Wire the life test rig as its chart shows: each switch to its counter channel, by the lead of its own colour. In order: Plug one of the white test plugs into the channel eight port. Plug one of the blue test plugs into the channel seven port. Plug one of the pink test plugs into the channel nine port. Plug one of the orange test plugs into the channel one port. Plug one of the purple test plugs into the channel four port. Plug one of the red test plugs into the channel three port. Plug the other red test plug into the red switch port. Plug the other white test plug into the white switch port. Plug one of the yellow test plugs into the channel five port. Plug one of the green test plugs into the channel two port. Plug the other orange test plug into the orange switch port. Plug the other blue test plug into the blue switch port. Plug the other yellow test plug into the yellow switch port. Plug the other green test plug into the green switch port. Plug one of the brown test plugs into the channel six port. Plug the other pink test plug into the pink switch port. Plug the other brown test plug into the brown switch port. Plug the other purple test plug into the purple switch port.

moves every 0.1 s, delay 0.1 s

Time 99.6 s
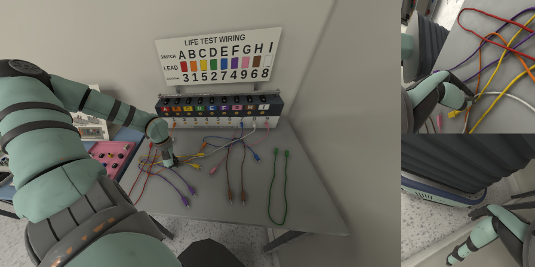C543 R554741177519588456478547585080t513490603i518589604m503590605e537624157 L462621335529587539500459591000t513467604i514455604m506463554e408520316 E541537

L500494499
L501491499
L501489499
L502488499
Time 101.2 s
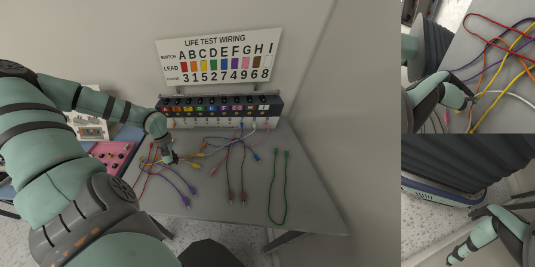C543 R554742177519588456478547585080t513490603i518589604m503590605e538624157 L463616335529587539500459591000t513467604i514455604m506462553e406519313 E541537

L501495499499500501500
L502488500497500501500
L503480501496501500500
L504474502494502500500
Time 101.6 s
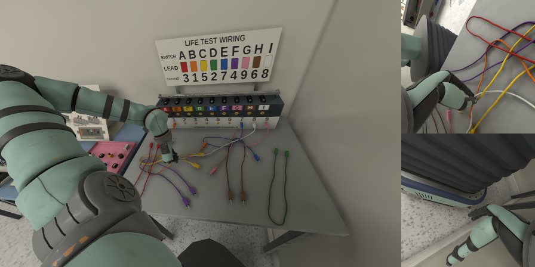C543 R554742177519588456478547585080t513490603i518589604m503590605e538624157 L463612335528589537501462592000t513467604i514455604m506462553e404521313 E541537

L509470502493503501500
L516468504492505501500
L524472504492506501500
L530478505494507501500
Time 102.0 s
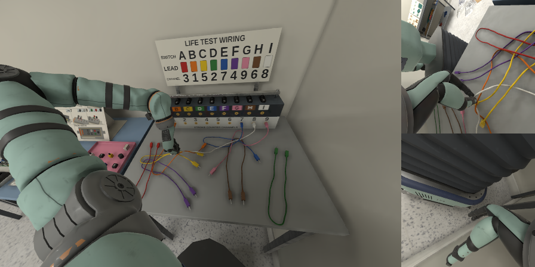C543 R554742177519588456478547585080t513490603i518589604m503590605e538624158 L468600337529592525507472596000t513466604i514455604m506462553e404521313 E541537

L534484505495508501500
L536488504496508501500e522543534
L537489504497508501500
L538489504497508500500
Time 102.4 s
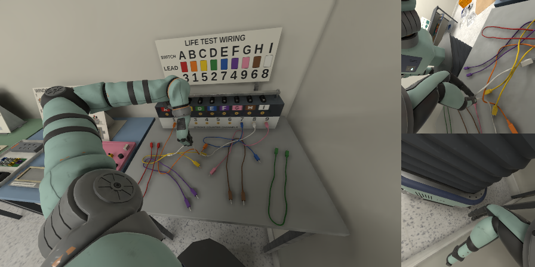C543 R554742177519588456478547585080t513490603i518589604m503590605e538624157 L483594338529595514519480596000t513466604i514456604m506462553e410538326 E541537

L537489503497508500500t500495498
L537489503497508501500
L537489503497508501500
L536490504498508501500
